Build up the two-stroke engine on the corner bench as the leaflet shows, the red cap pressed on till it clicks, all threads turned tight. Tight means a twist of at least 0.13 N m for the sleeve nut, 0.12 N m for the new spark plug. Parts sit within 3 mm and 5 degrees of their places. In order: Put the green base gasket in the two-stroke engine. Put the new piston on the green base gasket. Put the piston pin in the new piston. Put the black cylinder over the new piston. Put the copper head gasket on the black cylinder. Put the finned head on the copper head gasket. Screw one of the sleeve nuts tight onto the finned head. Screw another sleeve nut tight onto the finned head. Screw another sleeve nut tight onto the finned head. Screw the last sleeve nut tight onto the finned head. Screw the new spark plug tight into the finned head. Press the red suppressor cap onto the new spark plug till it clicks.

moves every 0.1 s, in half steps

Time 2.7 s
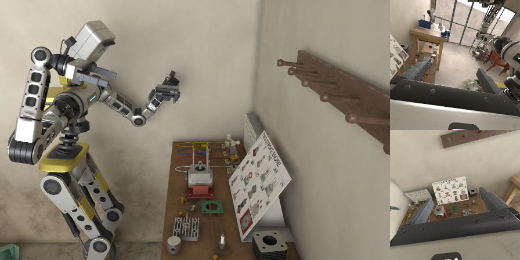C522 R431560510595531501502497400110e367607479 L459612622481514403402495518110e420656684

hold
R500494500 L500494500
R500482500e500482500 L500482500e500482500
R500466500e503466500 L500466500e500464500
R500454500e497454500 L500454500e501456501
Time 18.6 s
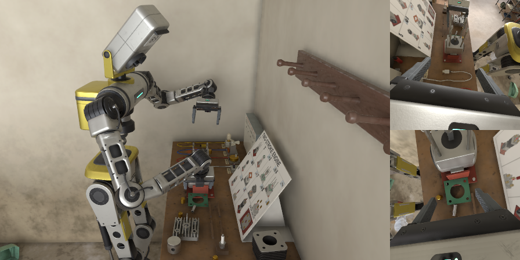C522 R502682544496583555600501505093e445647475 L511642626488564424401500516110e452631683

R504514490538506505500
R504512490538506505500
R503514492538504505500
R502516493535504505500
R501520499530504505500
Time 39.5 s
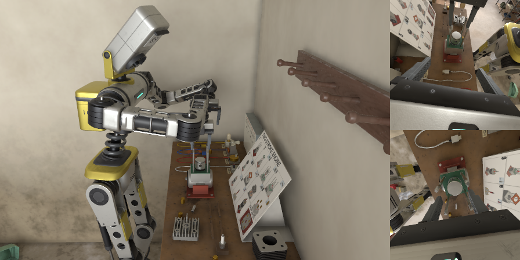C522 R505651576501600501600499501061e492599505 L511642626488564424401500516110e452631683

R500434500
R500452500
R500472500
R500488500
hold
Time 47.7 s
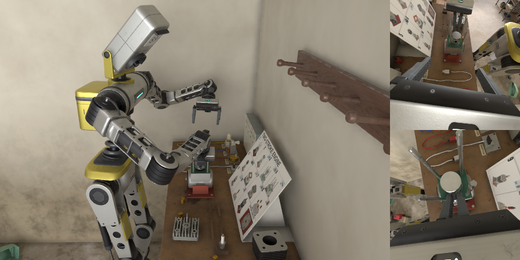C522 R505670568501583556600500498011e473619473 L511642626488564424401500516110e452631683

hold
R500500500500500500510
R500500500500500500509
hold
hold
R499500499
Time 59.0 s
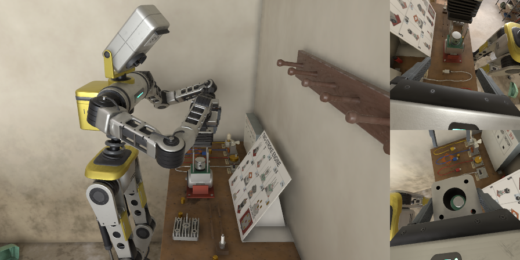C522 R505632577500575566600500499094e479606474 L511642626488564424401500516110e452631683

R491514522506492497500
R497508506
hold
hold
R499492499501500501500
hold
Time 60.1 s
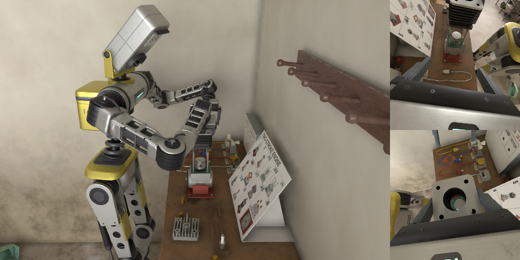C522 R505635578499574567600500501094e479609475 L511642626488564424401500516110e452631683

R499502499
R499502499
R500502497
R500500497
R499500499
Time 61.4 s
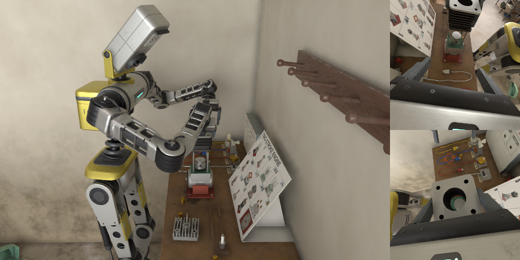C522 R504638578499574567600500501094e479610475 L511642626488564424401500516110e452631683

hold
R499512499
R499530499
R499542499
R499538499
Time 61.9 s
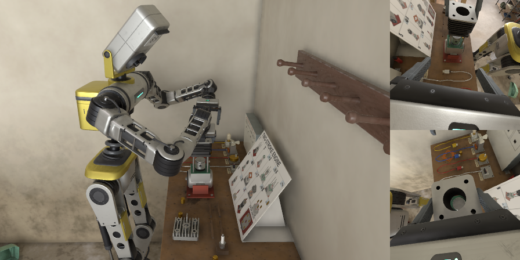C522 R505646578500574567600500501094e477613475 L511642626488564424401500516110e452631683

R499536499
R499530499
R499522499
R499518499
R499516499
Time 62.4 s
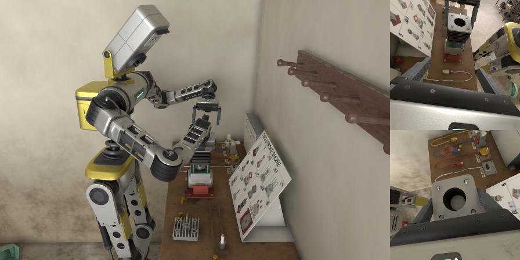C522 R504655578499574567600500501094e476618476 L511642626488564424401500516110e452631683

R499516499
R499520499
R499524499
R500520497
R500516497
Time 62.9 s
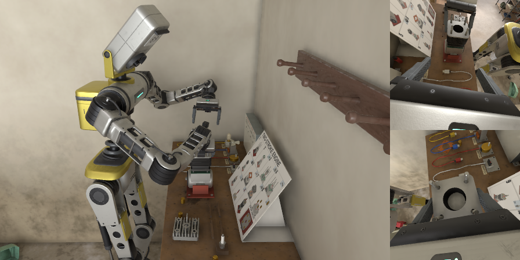C522 R505663578499574567600500501094e474622476 L511642626488564424401500516110e452631683

R497512497
R499508499
hold
hold
R499502501500500500514
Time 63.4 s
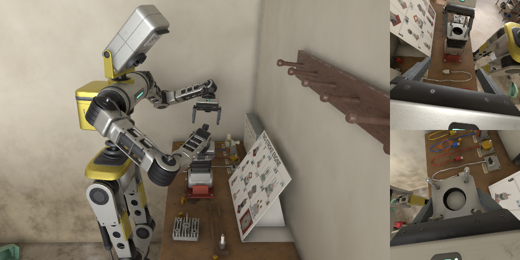C522 R504665578499574567600500501094e473623476 L511642626488564424401500516110e452631683

hold
hold
hold
R499502496
R499488490
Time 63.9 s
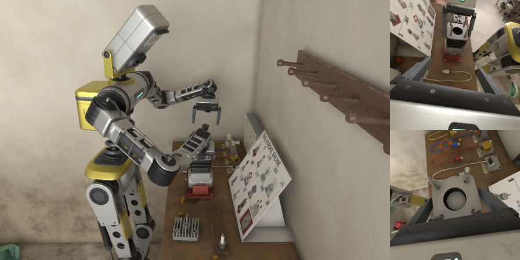C522 R504665578499574567600500501108e473623476 L511642626488564424401500516110e452631683

R500470483
R500452475
R499440467e498462469
R499436465
R501440466
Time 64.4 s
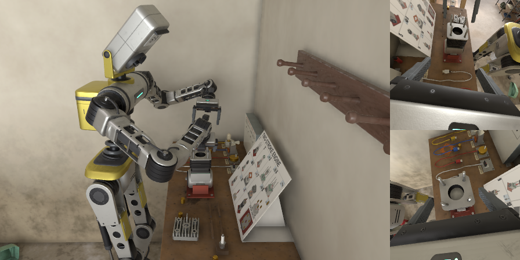C522 R504650570500574567600500501108e472615470 L511642626488564424401500516110e452631683

R500454475
R499470484
R499486493
R501494499
hold
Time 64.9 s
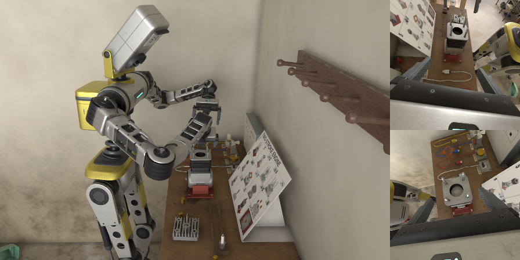C522 R504644567499574567600500501108e472612467 L511642626488564424401500516110e452631683

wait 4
R500502500
hold
hold
hold
R505496479503498500500 L494514511504492501500
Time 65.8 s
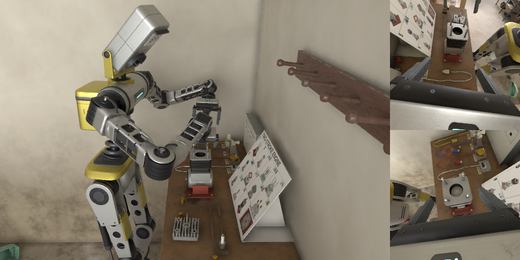C522 R504644567499574567600500502108e472612467 L511642626488565425401500515110e452631683

R511492456506494500500 L488530525511480503496
R515490430507490502500 L481548541517466503500
R520488408507488502500 L478562552518456502497
R523490397510488502500 L475572560517448503500
R524494396511486500500 L472576566516442502500
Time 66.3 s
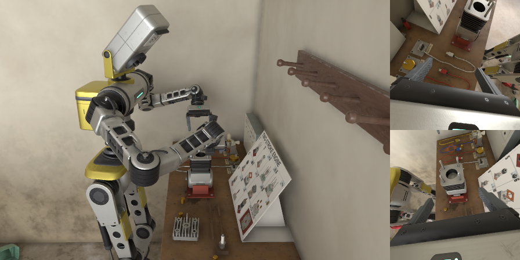C522 R510642544492568572599500511108e462611457 L505658639514575435403497476103e431634683

R521502407508488500500 L472576569513440499500e386534448
R516504424507490502500 L470576570507440496497
R511504445506492500500 L470576570503440494500
R509504463504496499500 L472574569499440493500
R505502482501498501500 L472570566493444490500
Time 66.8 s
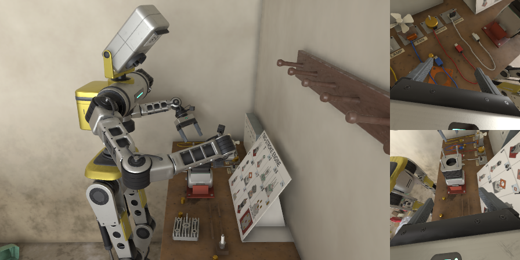C522 R514642527486564576598499518108e457611454 L497679659550575456432502427100e403642664

L472566563490448487500
L475558555490454487500
L479546545489464488500
L487532532492474491500
L491522520494482494500
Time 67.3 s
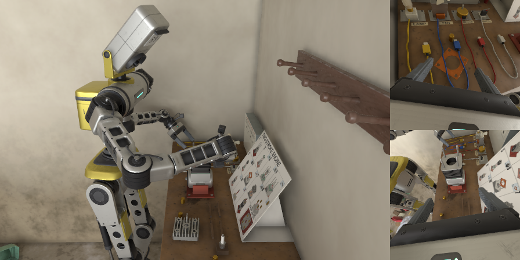C522 R514642527486564575598500519108e457611454 L491692671570565471461500408100e394646647

L496510510
L499504504499498499500
L501500501
hold
hold
hold
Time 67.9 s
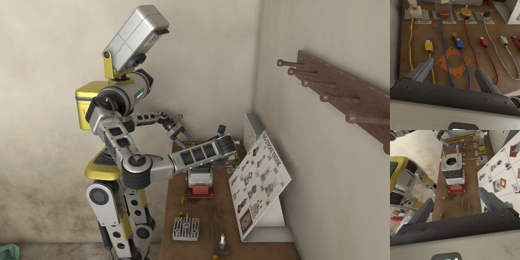C522 R514642527486564575598500519108e457611454 L491692672571564472464500407100e394647645

L513514493
L526528489
L534532486
L534532486501500501500e531522492
L528526489e526518492
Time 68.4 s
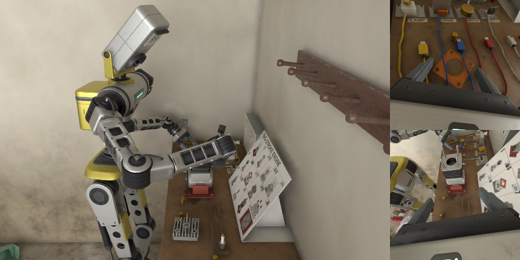C522 R514642527486564575598500519108e457611454 L498700669571564472463500407100e400651645

L519518490
L509508494
hold
hold
L501504499500500500479
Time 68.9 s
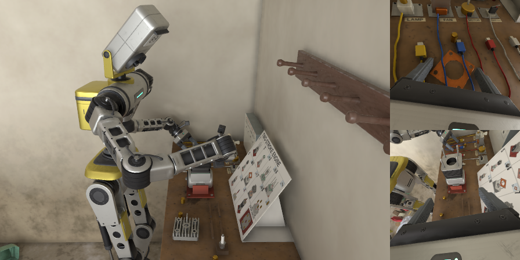C522 R514642527486564575598500519108e457611454 L500701668571565472464500407098e402652644

hold
L501504499
hold
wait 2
L501500499500500500505
L506500497
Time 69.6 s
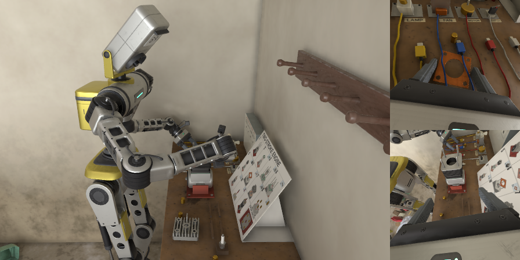C522 R514642527486564575598500519108e457611454 L500701668571564472463500407085e402652645

L507500496
L507502496
hold
hold
L503504500
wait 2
L503504500500500500485
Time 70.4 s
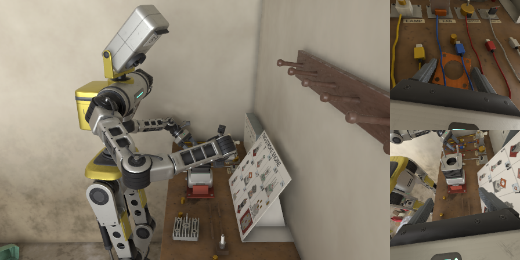C522 R514642527486564575598500519108e457611454 L501701667571564472463500407085e403652645

hold
hold
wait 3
L499502499
L486500500
L469498499
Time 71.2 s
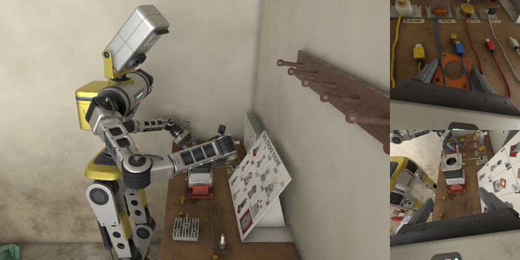C522 R514642527486564575598500519108e457611454 L500701667571564472463500407079e402652644

L452498499
L441498499
L436500500
L436500500
L438500499
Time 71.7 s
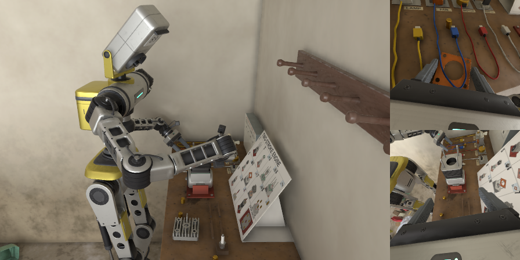C522 R514642527486564575598500519108e457611454 L485701667571564472463500407079e391646639

L436500500e468480470
L436500500
L436500500
L438500499
L441496499
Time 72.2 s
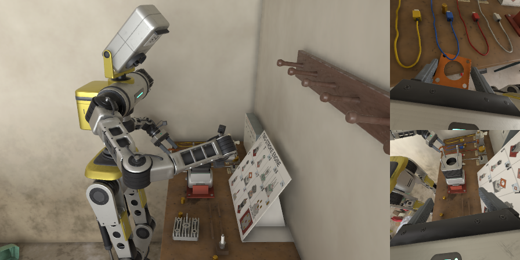C522 R514642527486564575598500519108e457611454 L467701667571564472463500407079e382640632

L459474498
L482452493501502501500
L515448463504512504500
L544454433506520506500e496496499
L560462415507526507500e516522490
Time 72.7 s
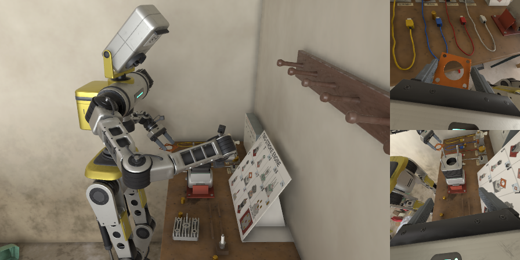C522 R514642527486564575598500519108e457611454 L466690659567567469456502410079e377634630

L562468406506530509500e527532499
L564468405506530509500e531530520
L564470408504530507500e539534535
L567472408503532506500
L569472411503534506500e574548565
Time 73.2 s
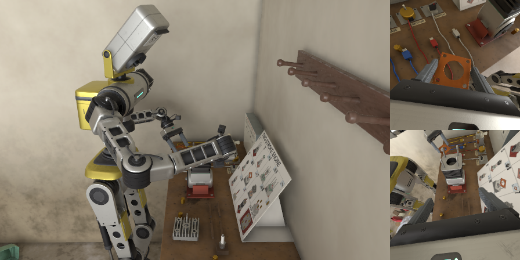C522 R514642527486564575598500519108e457611454 L484682633551574455432502427079e388644636

L569466416501536504500
L568452421500538503500
L559432429499536501500
L549416439496536501500
L538406444494534500500
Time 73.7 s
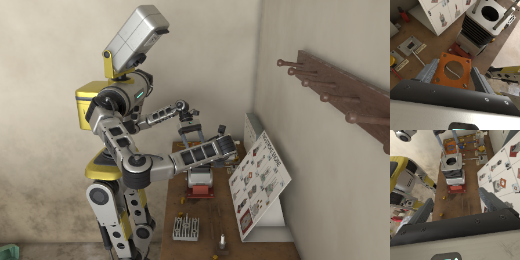C522 R514642527486564575598500519108e457611454 L501666613530575441411499454079e420655653

L529402444493532498500e632496539
L517406431490532498500e622480540
L503418417490532498500e614470535
L489442402489530497500e592480509
L482466395489528497500e568498473
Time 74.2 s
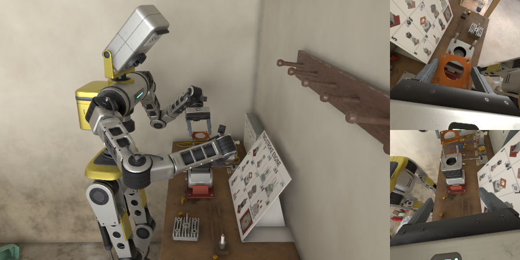C522 R514642527486564575598500519108e457611454 L504644592512570430402499482079e452651662

L490486404489526497500e549510453
L503500422489522497500e533514451
L508514451490514498500e512512469
L508520473
L504514490
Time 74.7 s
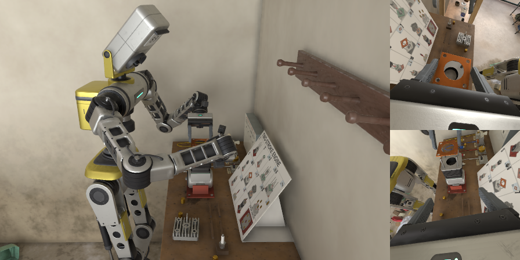C522 R514642527486564575598500519108e457611454 L505644575501565424400500499079e460653653

R500500500 L500504497499500499500
hold
hold
hold
L500502500500498500500
L503504500499494501500
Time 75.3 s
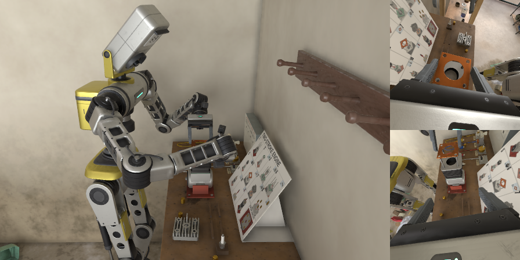C522 R514642527486564575598500519108e457611454 L505645574502565424400500498079e459653653

L503506500499492501500
L500508500
L499510499
L500512500
L500512500
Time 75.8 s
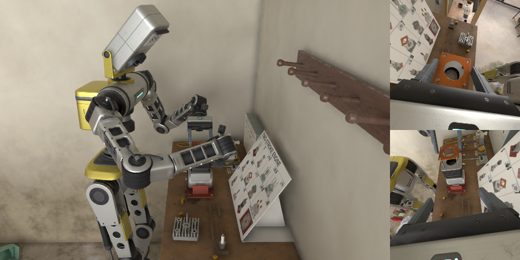C522 R514642527486564575598500519108e457611454 L505648574504564423400500495079e457654653

L500510500
L500508500
hold
hold
hold
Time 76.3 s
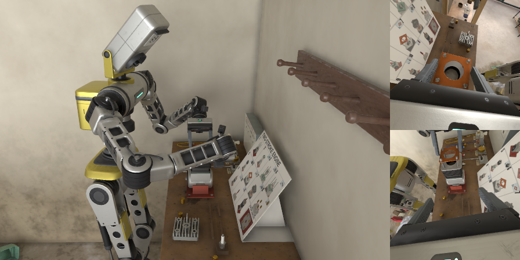C522 R514642527486564575598500519108e457611454 L505649574504564423400500495079e455654653

L500514500
L500528500
L500532500
L500530500
L500526500
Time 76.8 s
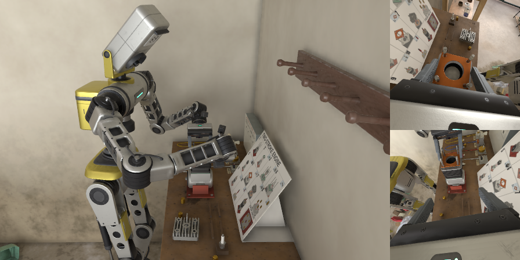C522 R514642527486564575598500519108e457611454 L505657574504564423400500495079e452655654

L500518500
hold
L500502500
Le496504493
hold
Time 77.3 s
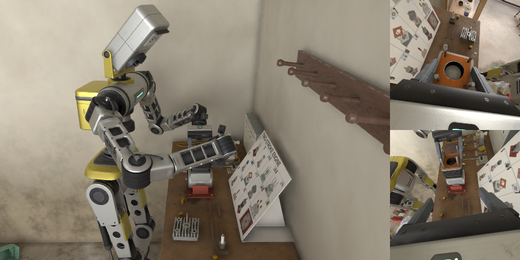C522 R514642527486564575598500519108e457611454 L505658574504564423400500495079e450656653

hold
L500500500500500500511
hold
hold
hold
L500498503
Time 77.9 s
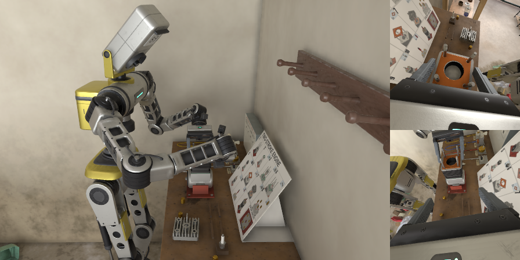C522 R514642527486564575598500519108e457611454 L505658574504564423400500495090e450656653

L500488508
L500476517
L500462525
L501450533
L499448534
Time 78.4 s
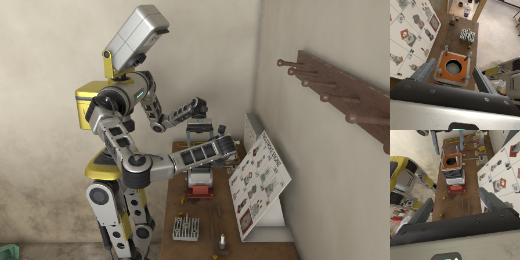C522 R514642527486564575598500519108e457611454 L505650580504564423400500495090e453653657

L499454531
L500466523
L501476516
L500488508
hold
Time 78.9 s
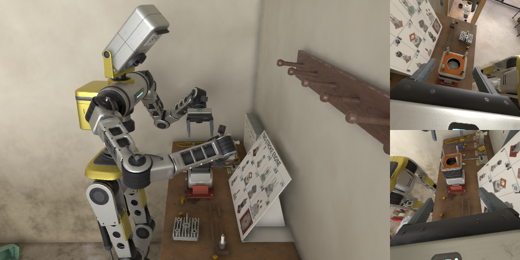C522 R514642527486564575598500519108e457611454 L505641586504564423400500495090e456650661

hold
hold
R493514487500502500500 L504498518500502500500e500500503
R484530471499504499500 L509494541500506500500e500492514
R473548451499508499500 L516494568500512500500e501480530
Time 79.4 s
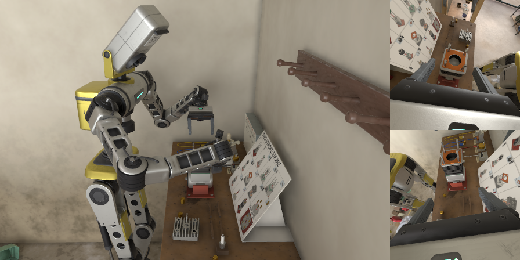C522 R512647523488565575599499516108e454612452 L506641592501564423400500498090e456650662

R464560440500510500500 L520494589501516501500e499466548
R459570431500512500500 L521498599501516501500e496450565
R457574427500512500500 L522504601500516500500e493444568
R456574426500512500500 L521508591500514500500e493444559
R459574426500512500500 L518508574500512500500e496454542
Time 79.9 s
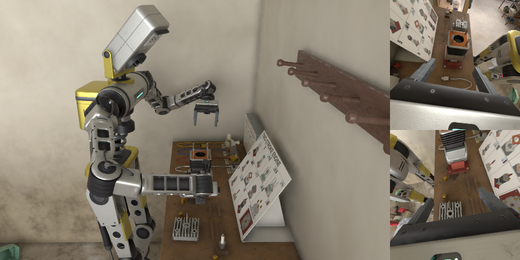C522 R500666503497564576600499505108e436612445 L511641618490564424401499512090e454637678

R459574426500512500500 L512508553500508500500e497464531
R460572430499510501500 L508506534500506500500e497468525
R464562440499508501500 L503504517e498480516
R470550451500508500500
R478536463500506500500 L500500500
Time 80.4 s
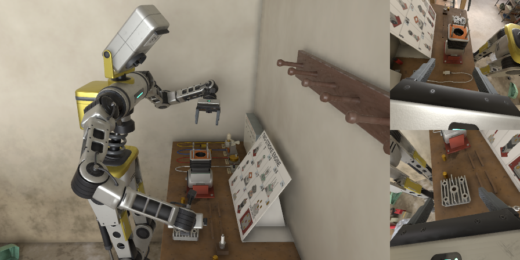C522 R491683487503564576600500496108e427612444 L513642624487564424401500516090e453631683

R486524474500504500500
R493514490
R499504499
hold
hold
hold
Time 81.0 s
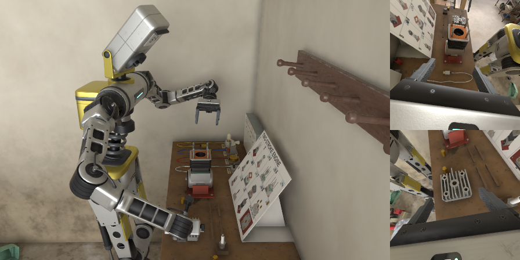C522 R490686484504564576600500495108e426612444 L513642624487564424401500516090e454630683

R501512516
R502526531
R502534540
R502536542
R502530537
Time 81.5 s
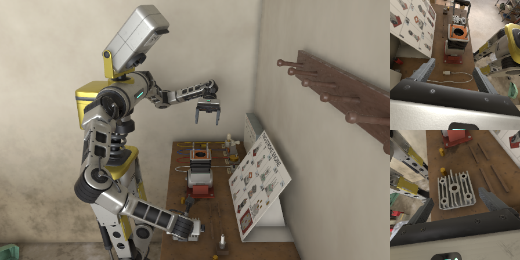C522 R490693494504564577600500495108e428617446 L513642624487564424401500516090e454630683

R504524527
R502518520
R501516518
R500514517
R500514517
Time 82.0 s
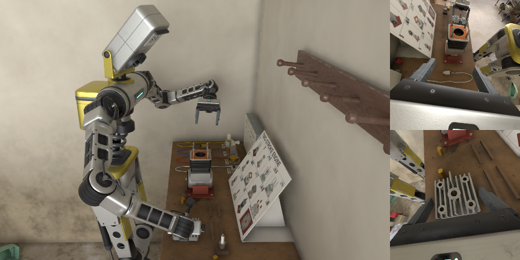C522 R490698499504564577600500495108e430621448 L513642624487564424401500516090e454630683

R501514516
R500512514
R500508508
hold
hold
hold
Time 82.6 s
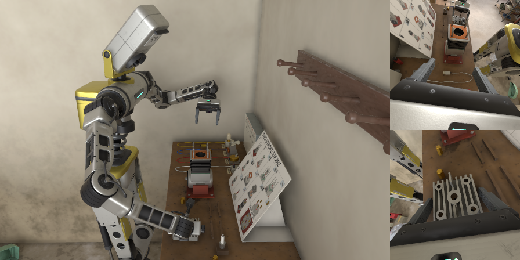C522 R490700501504564577600500495108e430623449 L513642624487564424401500516090e454630683

R500498500500500500474
hold
hold
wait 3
R500490500
R500472500
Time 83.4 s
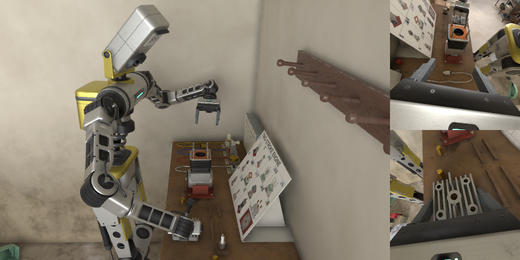C522 R490700501504564576600500495096e430622448 L513642624487564424401500516090e454631683

R504448510
R507428524
R509418544e502462484
R513416560501498501500
R514418570
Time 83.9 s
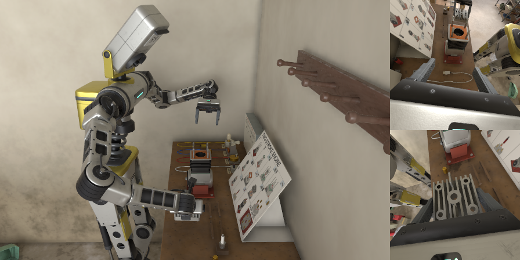C522 R492681510503565576600500495096e430614445 L513642624487564424401500516090e454630683

R514416572
R514416572501498499500
R514416572
R514418572500498500500
R514418572
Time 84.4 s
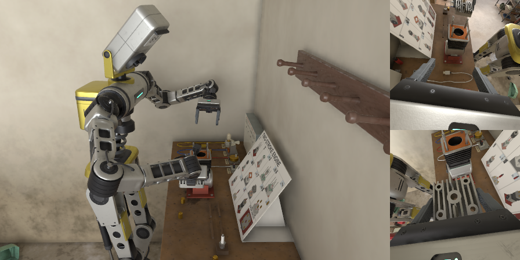C522 R496659531502565576600500497096e438612446 L513642624487564424401500516090e454630683

R514420575503498500500
R514424578503498500500
R517434584
R520448592501498499500e583498545
R519466598501496499500e584502555
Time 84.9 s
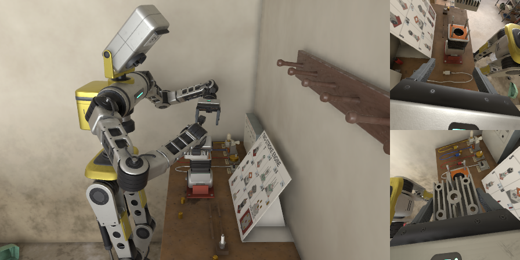C522 R500641553501565576600500499096e457612454 L513642624487564424401500516090e454630683

R519486598e578508564
R518502591e565512562
R516510577e551510556
R510514554503498500500
R507518527
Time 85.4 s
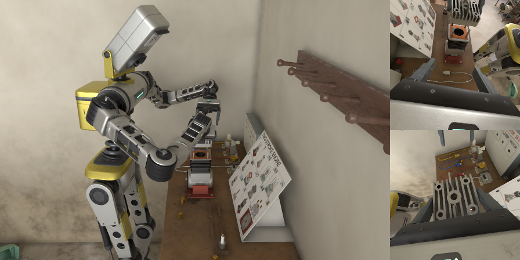C522 R504641576499565576600500501096e473615470 L513642624487564424401499516090e454631683

R503516509500500500500
R501508501
hold
hold
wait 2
R500498500503500500500
